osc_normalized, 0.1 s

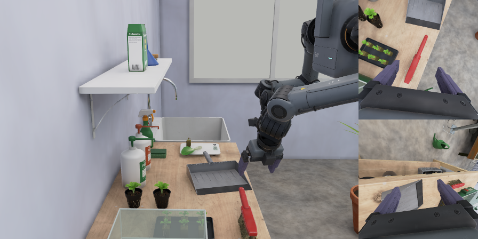R 245 -149 164, 11 44 -89, -32 86 39, 94. L 371 281 237, 12 -48 -87, -97 -23 0, 94. Base. Camera 578 1295 688, 4 -96 -27, -100 -4 -1

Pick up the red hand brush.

[0.038, 0.063, 0.019, -0.018, -0.074, 0.242, -1.00, 0.000, 0.000, 0.000, 0.000, 0.000, 0.000, -1.00, 0.000, 0.000, 0.000]
